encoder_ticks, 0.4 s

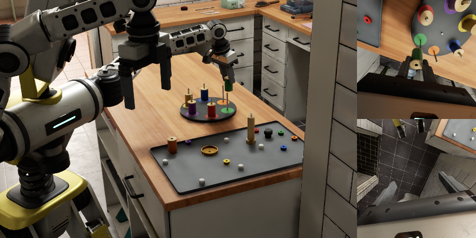R joints 152 -6 -131 51 -18 105 -137, 403 4 432, 0 0 -100, 0 100 0, 110. L joints 89 116 -78 66 81 -86 19, 121 780 147, 9 24 -97, -94 34 0, 30. Torso joints 390. Base. Camera 1071 -747 848, -56 71 -43, 80 60 -5
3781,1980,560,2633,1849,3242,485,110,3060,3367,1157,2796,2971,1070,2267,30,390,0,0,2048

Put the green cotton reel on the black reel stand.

3781,1980,560,2633,1849,3241,485,110,3059,3377,1158,2795,2973,1071,2256,24,390,0,0,2048
